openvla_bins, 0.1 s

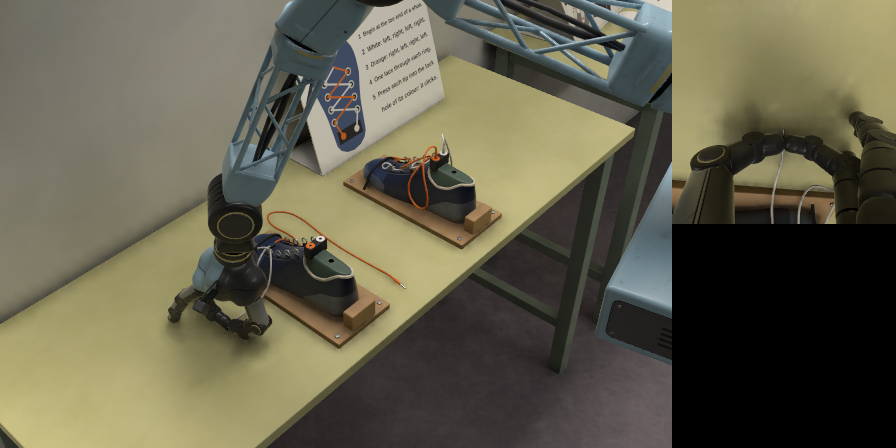R -182 175 1492, -11 72 68, -87 -41 29, 0, tips 0 -11 159, 30 93 177, 0 9 161, -30 94 176. Base. Camera 1087, -2 -77 -63

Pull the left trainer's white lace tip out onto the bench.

128 129 128 128 128 128 0 128 127 129 128 128 128 128 130 130 128 128 128 128 128 128
